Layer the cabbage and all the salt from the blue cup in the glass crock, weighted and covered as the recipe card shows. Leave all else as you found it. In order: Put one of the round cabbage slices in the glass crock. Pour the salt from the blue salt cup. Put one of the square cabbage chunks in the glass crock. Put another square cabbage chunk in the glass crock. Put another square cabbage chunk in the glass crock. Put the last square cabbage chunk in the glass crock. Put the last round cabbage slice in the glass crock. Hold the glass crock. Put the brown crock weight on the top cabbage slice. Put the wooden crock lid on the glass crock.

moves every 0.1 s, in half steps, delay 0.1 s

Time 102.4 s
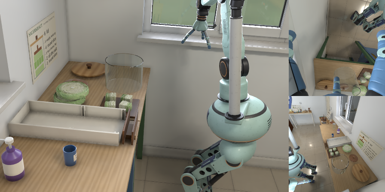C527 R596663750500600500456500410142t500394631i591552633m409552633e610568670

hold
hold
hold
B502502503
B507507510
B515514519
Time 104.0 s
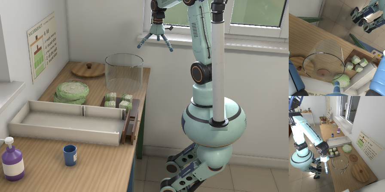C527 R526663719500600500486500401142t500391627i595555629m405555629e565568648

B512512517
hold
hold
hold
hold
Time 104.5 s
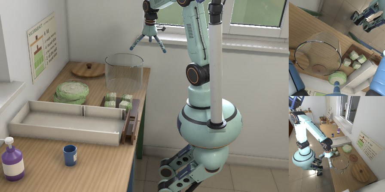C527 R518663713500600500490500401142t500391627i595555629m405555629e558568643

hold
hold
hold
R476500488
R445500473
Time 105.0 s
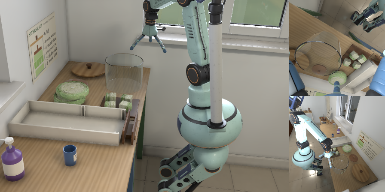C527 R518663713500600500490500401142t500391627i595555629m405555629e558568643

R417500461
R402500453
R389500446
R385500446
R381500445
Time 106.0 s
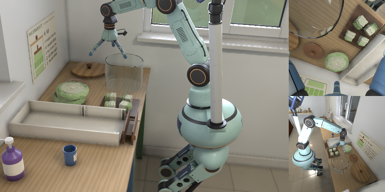C527 R457667684501600500490500401142t500391627i595555629m405555629e532581646

R394562452499500504500
R398566453
R398568453
R399568455
R405566456
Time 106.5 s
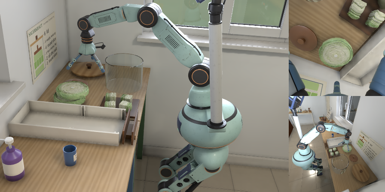C527 R429685671501600500490500401142t500391627i595555629m405555629e510601646

R415562460
R439552472
R462540485
R481522494
hold
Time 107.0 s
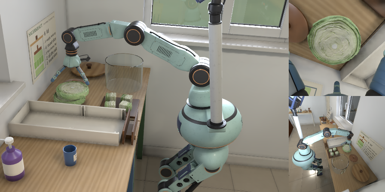C527 R414697664500600500490500401142t500391627i595555629m405555629e498619645

hold
hold
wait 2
R500500502
hold
hold
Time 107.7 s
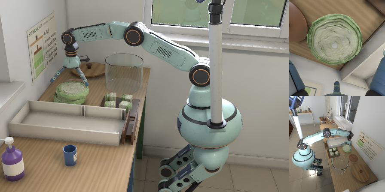C527 R414697664500600500490500401142t500391627i595555629m405555629e498619645

hold
R501518504
R502536509
R500544508
R499548504
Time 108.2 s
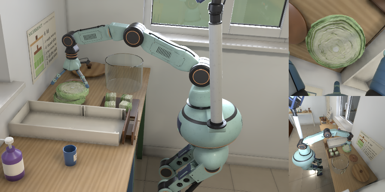C527 R415704666500600500490500401142t500391627i595555629m405555629e497622646

R500546502
R500540500
R500522500
hold
hold
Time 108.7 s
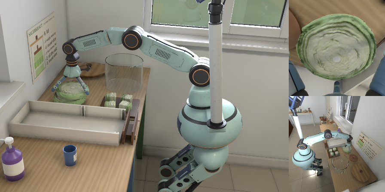C527 R415712666500600500490500401142t500391627i595555629m405555629e496625646

hold
Rt500512510i489494508m511494508
hold
Rt500511509i490494507m510494507
Rt500513509i492495506m508495506
Rt500512508i488493509m497502497
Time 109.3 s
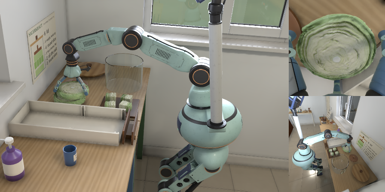C527 R414712666500600500490500401142t500403637i585549637m414550636e496625646

Rt500512507i489494508
Rt500504501i494497503m510494506
Rt500515505i479486508m527484513
Rt500528508i462475510m542475515
Rt500533508i456473509m545474513
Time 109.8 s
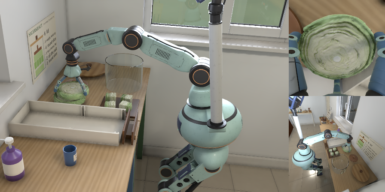C527 R414711666500600500490500401142t500409641i579546641m416548637e496624646

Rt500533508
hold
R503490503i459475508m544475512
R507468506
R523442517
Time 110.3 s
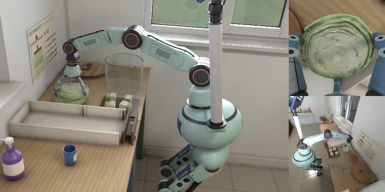C527 R415711666499600500490499401142t500413642i576544642m417548637e497624646

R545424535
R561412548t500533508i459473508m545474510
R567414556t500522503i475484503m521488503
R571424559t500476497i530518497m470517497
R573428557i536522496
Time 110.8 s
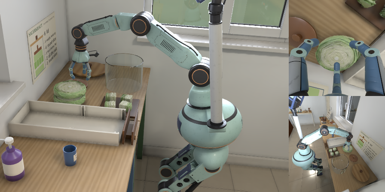C527 R427691676499600500490500401075t500446651i536519650m464521650e507605649

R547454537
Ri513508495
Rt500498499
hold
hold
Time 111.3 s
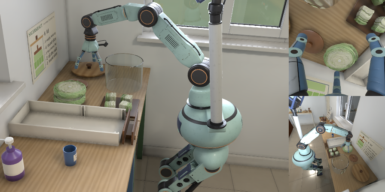C527 R437681684500600500490500401142t500417646i572541646m429541647e515596651

R482500488t500499499m499501499
R459500474t500487492i511506492m489507492
R439502462t500475482i522513483m478513483
R428506455t500476482i522513483m478513483
R428536457t500486488
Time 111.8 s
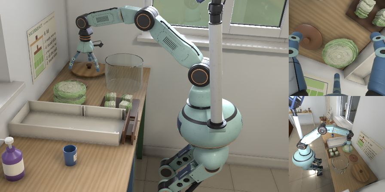C527 R429681679500600500490500401142t500405639i581546640m419547640e510602650

R435568461
R446576467
R455570471
R469554481
R482540490
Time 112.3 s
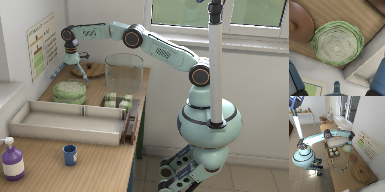C527 R412698668501600500490500401142t500391627i595555629m405555629e495628647

R491522496
hold
hold
R500500500
hold
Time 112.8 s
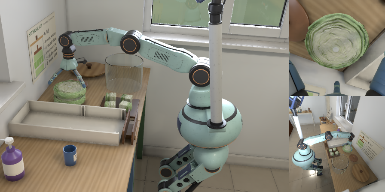C527 R410702667500600500490500401142t500391627i595555629m405555629e494630647

hold
hold
R498500498
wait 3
R502522502
R501542504
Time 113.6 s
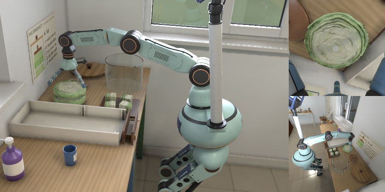C527 R410702667500600500490500401142t500391627i595555629m405555629e494631647

R502552502
R500546500
R500526500
hold
hold
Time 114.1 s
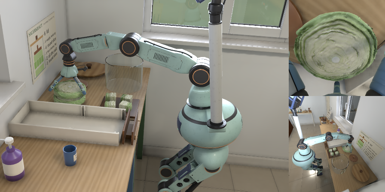C527 R410713667500600500490500401142t500391627i595555629m405555629e493634647

hold
Rt500506505i494496504m506496504
Rt500512510i488493508m511493508
Ri489493508m511493508
Rt500513510i489494508m511494508
Rt500512508i490495508m499501499
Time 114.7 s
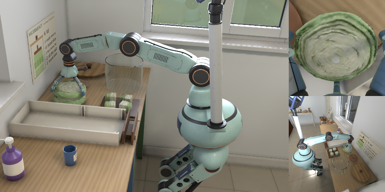C527 R410713668500600500490500401142t500401635i585549636m414550635e493634647

Rt500499499i491495507
Rt500505502i495497503m509494505
Rt500517507i479487508m528483513
Rt500531510i463478509m541476514
Rt500534511i458475509m543475513
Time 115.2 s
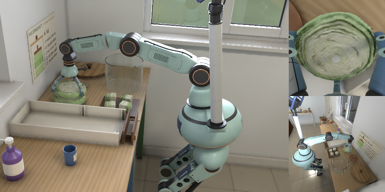C527 R410712667500600500490500401142t500406639i578545641m417548637e493634647

Rt500533510
hold
R500500500t500532509m541476511
R505482503
R514458511
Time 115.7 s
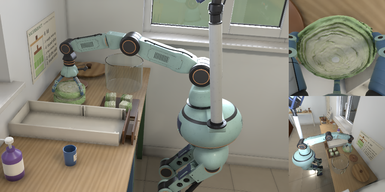C527 R411711668500600500490500401142t500409641i576543642m420547638e494632647

R535434526
R558418542
R570414553500500500500
R576416556
R579416557m539474511
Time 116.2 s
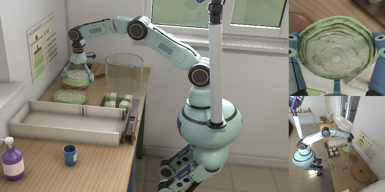C527 R426692679499600500490500401142t500410641i576543641m420547638e506608651

R581420557
R584424562
R588432565
R591458568
R599482571
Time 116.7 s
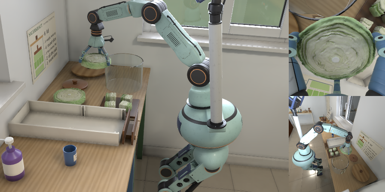C527 R449675697499600500490500401142t500409641i576543642m419547638e523590654

R598494573
R598494573
R597494571
R590496565
R571496551
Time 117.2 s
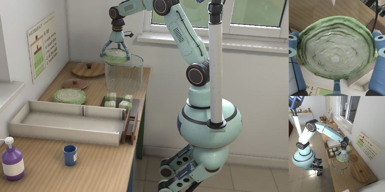C527 R474675715499600499490499401142t500409641i576543642m419547638e534583658

R549494536
R526494520
hold
hold
R500496498i462477508m538474511
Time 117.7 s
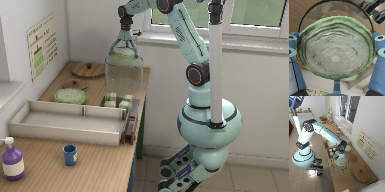C527 R483675721500600500490500401142t500409641i576543642m419547638e538582660

R500500498
R500518500
R500542500
R500560500
R500570500
